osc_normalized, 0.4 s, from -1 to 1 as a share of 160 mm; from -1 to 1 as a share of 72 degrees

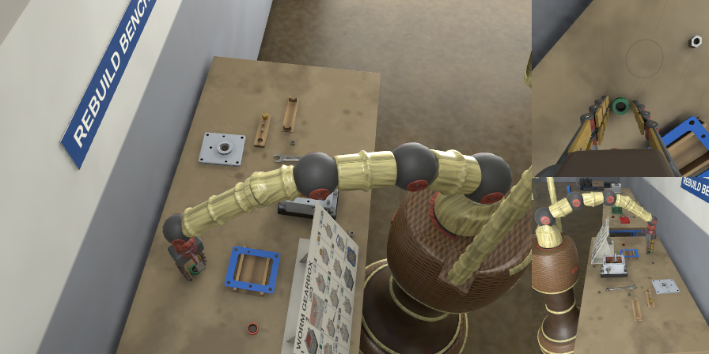R 657 503 21, 0 0 -100, -30 -96 0, 46. Base. Camera 112 830 1465, 32 -43 -85, -84 -55 -4

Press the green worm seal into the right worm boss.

[0.000, 0.000, 0.000, -0.002, 0.001, 0.000, 0.45, 0.000, 0.000, 0.000]
